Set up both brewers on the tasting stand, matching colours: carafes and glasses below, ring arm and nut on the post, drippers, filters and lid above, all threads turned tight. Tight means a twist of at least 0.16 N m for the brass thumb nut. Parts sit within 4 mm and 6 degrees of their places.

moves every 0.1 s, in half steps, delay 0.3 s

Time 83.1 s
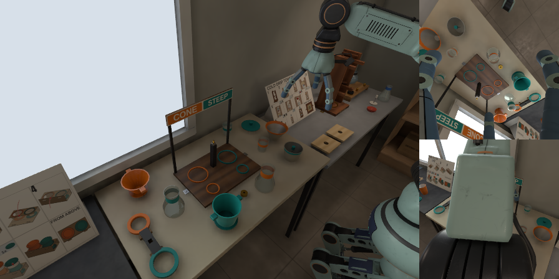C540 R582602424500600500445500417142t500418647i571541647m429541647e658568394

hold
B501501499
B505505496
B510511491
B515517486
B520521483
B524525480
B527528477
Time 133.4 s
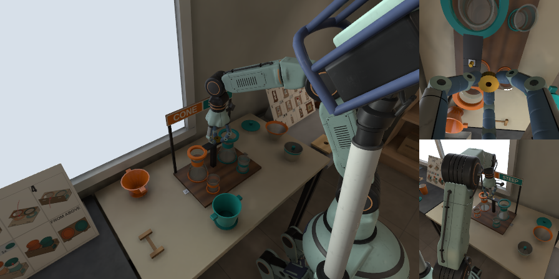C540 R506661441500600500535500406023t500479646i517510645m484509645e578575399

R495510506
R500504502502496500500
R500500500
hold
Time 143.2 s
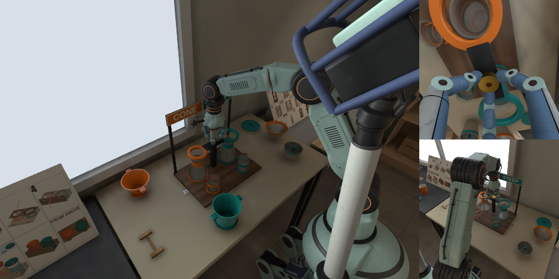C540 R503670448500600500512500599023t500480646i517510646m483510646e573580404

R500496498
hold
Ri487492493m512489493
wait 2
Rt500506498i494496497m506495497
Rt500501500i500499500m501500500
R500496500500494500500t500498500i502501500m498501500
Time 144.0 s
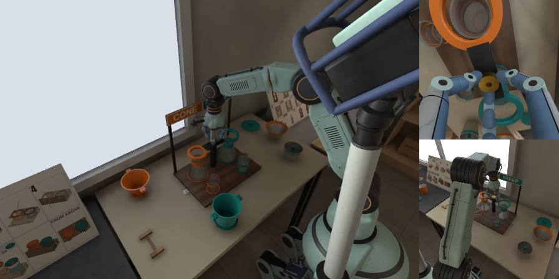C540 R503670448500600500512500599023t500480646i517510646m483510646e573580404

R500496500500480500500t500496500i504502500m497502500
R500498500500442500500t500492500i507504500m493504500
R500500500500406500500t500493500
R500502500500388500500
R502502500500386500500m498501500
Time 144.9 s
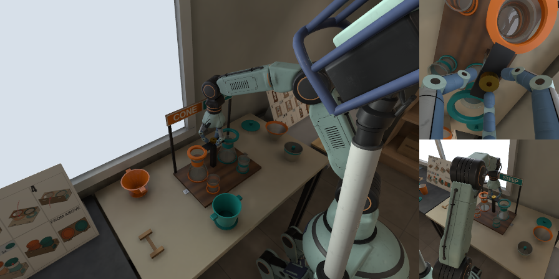C540 R503669448500600500434500575042t500471646i525515647m475515647e573580404

R500500500500386500500
R500500500500384500500
R500500500500384500500
R500500500500386500500
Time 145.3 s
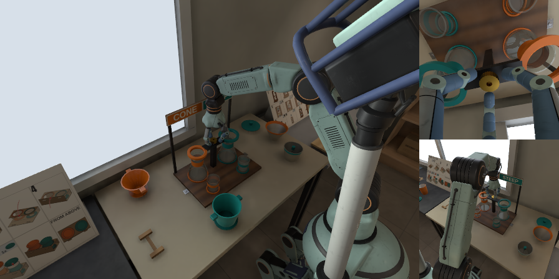C540 R503669448500600500400500498042t500471646i525515647m475515647e573580404

R500500500500386500500
R500500500500384500500
R500500500500384500500
R500500500500384500500
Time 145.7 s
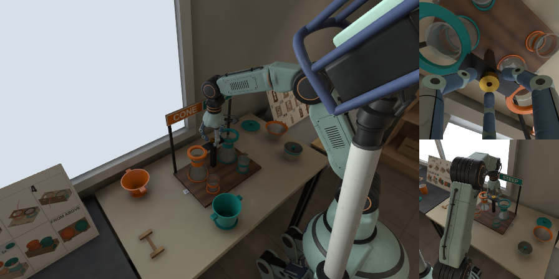C540 R503669448500600500436500423042t500471646i525515647m475515647e573580404

R500500500500384500500
R500500500502392500500
R500500500502434500500
R500500498500476500500
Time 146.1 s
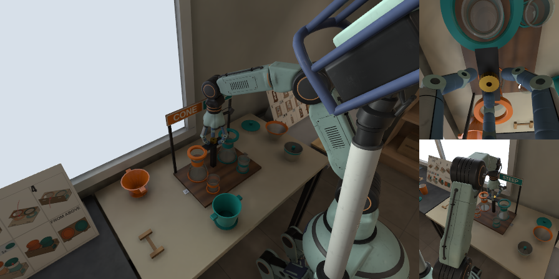C540 R503669448500600500518500402042t500471646i525515647m475515647e573580404

hold
hold
hold
hold
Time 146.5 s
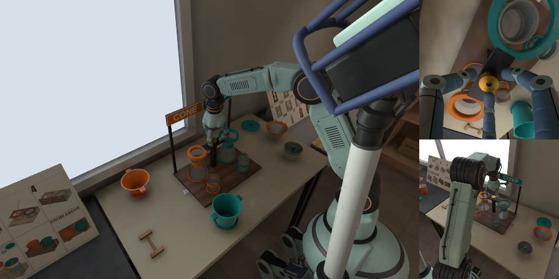C540 R503669448500600500564500423042t500471646i525515647m475515647e573580404

hold
R500502502
hold
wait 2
Rt500511500i489494500m511494500
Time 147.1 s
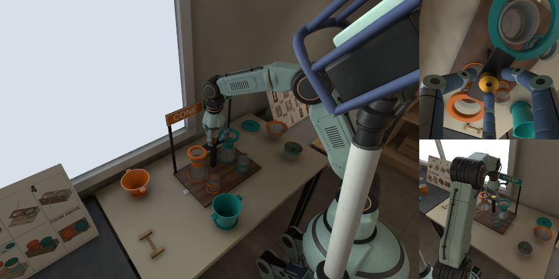C540 R503670448500600500564500423042t500471646i525515647m475515647e573580404

Rt500512500
Rt500512500i489493500m511493500
Rt500501499i497498498m503498498
Rt500504497i493495495m508495495
Rt500509494i487492491m514492491
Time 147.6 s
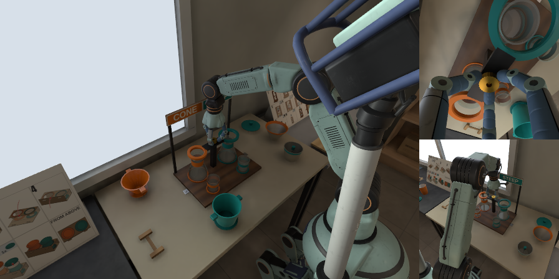C540 R503670448500600500564500423026t500480647i518511647m482511648e573580404

Rt500507497i491495495m510494495
hold
R500498502500526500500m509494495
R500498502500572500500
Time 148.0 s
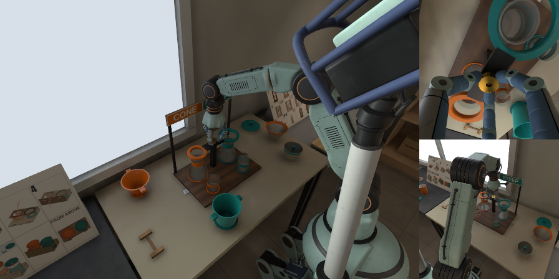C540 R503670448500600500564500423024t500480646i517510646m483510646e573580404

R500498500500604500500t500507497i490495496m510493495
R500498500500616500500t500508497i489494495m511491494
R500498500500618500500t500509496i487493494m513490493
R502498500500618500500t500510496i487492493
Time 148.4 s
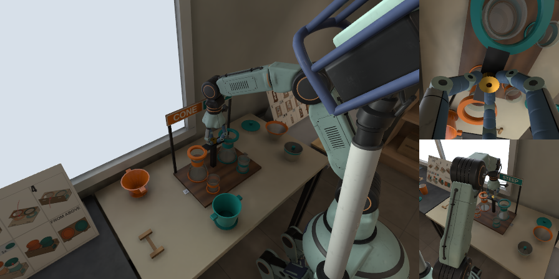C540 R503670448500600500534500406024t500480646i517510646m483511646e573580404

R502498502500616500500
R500498502500616500500
R500498502500616500500
R502498500500616500500
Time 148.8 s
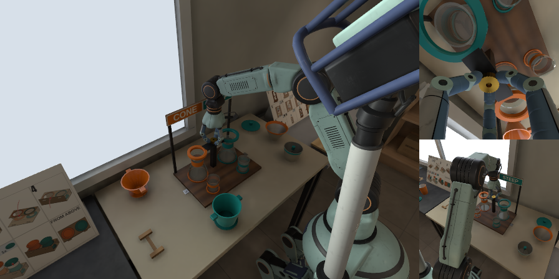C540 R503670448500600500449500414023t500481646i517510646m483511646e573580404

R502498500500618500500
R502498500500618500500
R502498502500618500500
R502498502500618500500
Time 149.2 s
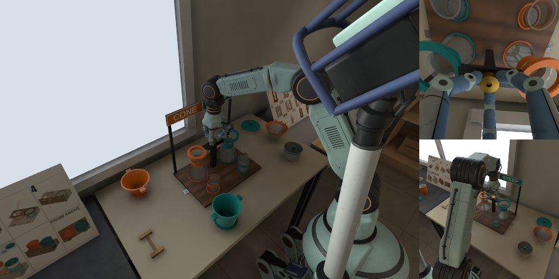C540 R503670448500600500401500484023t500481646i517510646m483511646e573580404

R502496500500618500500
R502496500500616500500
R502498500500618500500t500510495i486494493m512489493
R502498500502618500500
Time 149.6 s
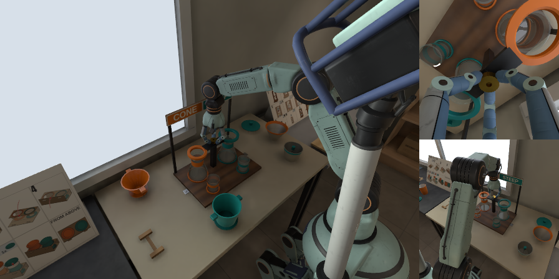C540 R503670448500600500425500566023t500480646i517509646m484511646e573580404

R500496500502590500500
R500496500500544502500
R502496500500512502500t500509496i489495495m510492494
Rt500507497i492496496m508493495
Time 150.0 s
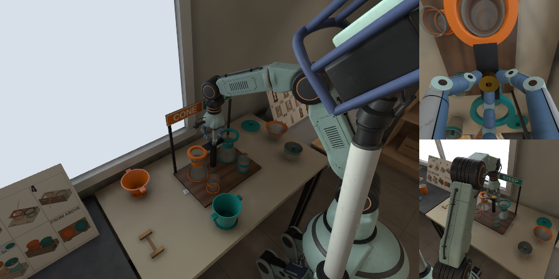C540 R503670448500600500501500600023t500480646i517510646m483510646e573580404

Rt500508497i491496496
Rt500504498i495498498m504496498
Rt500501500i499500500m501500500
R500498500500496500500t500498500i502501500m498501500
R500498500500490500500t500496500i503502500m497502500
R500500500500464500500t500493500i507504500m493504500
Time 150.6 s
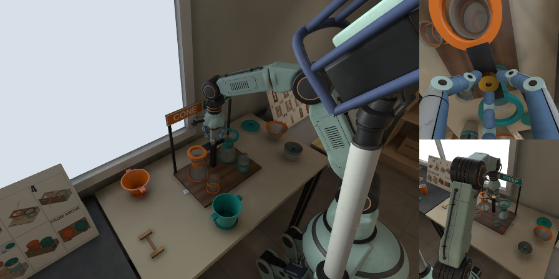C540 R503670448500600500512500599024t500480646i517510646m483510646e573580404

R500500500500422498500t500493500
R500500500500394498500t500496500
R500500498500386500500
R500500498500384500500
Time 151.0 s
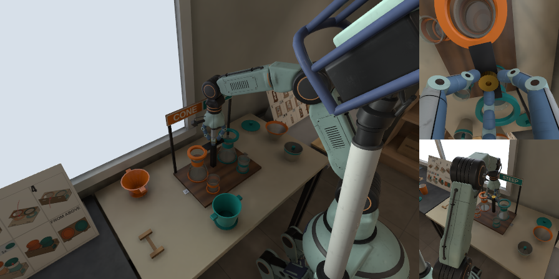C540 R503669448500600500499500600032t500475646i520512647m479512647e573580404

R500500500500384500500
R500500500500384500500
R500500500500386498500
R500500500500386498500
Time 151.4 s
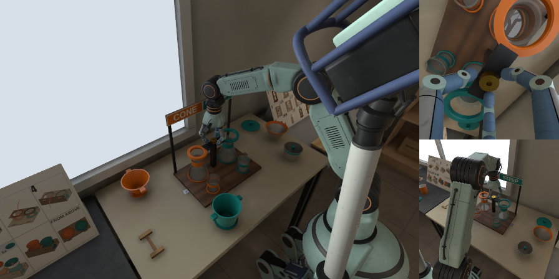C540 R503669448500600500426500567042t500471646i525515647m475514647e573580404

R500502500500384500500
R500500500500384500500
R500500500500386500500
R500500500500384500500
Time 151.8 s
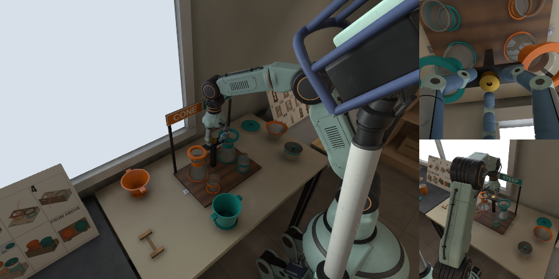C540 R503669448500600500401500487042t500471646i525515647m475514647e573580404

R500500500500386500500
R500500500500386500500
R500500500500384500500
R500500500500384500500
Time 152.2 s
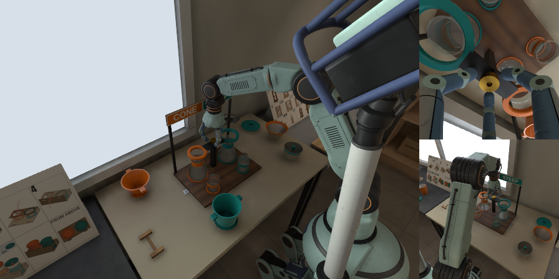C540 R503670448500600500446500416042t500471646i525515647m475514647e573580404

R500500500502386500500
R500500500502410500500
R500500500500456500500
hold
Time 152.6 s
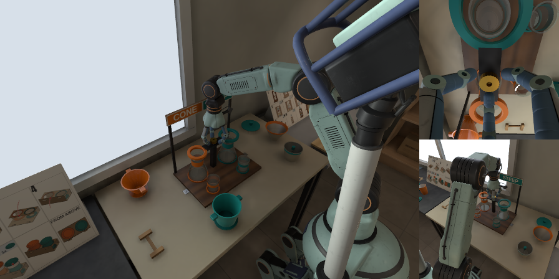C540 R503669448500600500529500404042t500471646i525515647m475514647e573580404

hold
R500500500500500500500
hold
hold
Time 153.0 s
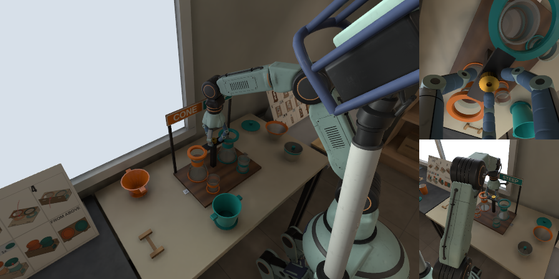C540 R503670448500600500564500423042t500471646i525515647m475514647e573580404

Rt500511500i490494500m511494500
R502500498t500512500
Rt500512500i489493500m511493500
Rt500502499i497498498m504498498
R500500500t500506496i493496495m509495494
Rt500511494i487492492m514492491
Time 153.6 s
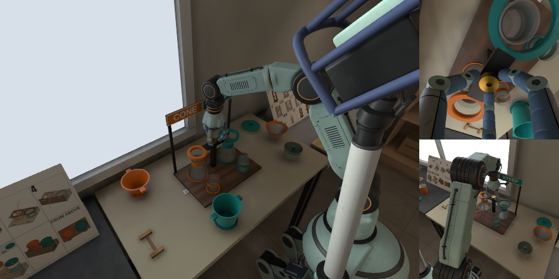C540 R503670448500600500564500424027t500479647i519511647m481511647e573580404

Rt500512494i486492492m515491491
Rt500509496i489493495m512493494
R500498500500526500500t500507497i492495496m509494495
R500498500500574500500i492494496
